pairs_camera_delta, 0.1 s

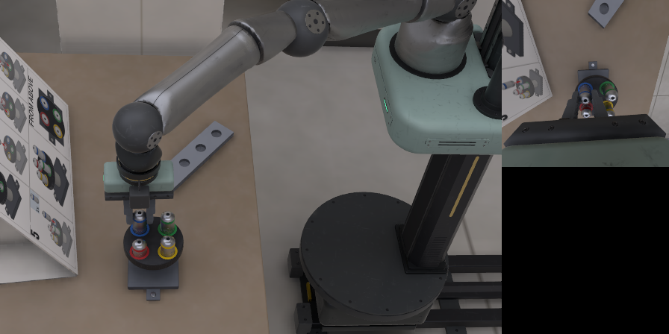R -191 84 1437, -9 64 76, 99 -3 14, 23. Camera 1273, 9 -65 -76

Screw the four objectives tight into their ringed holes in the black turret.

position x=+0 y=-1 z=-1 rotation rx=-2.5 ry=+17.5 rz=+20.4 grip=-6
